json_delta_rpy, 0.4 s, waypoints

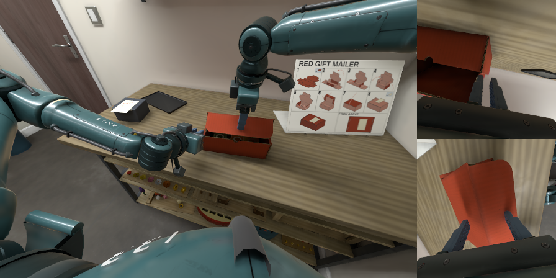R 499 -7 161, 22 1 -98, -98 -1 -22, 71. L 470 133 95, 89 -18 -41, 20 98 0, 14. Base. Head 12 42. Camera 111 18 402, 73 16 -67, 21 -98 0

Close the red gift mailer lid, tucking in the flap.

{"right": {"position": {"x": 0.7, "y": 0.1, "z": -0.8}, "rotation": {"roll": 0.0, "pitch": -0.2, "yaw": 0.0}}, "left": {"position": {"x": 1.4, "y": -0.4, "z": -15.3}, "rotation": {"roll": 0.0, "pitch": 0.8, "yaw": -0.2}}, "head": {"pan": 0.0, "tilt": -0.1}}
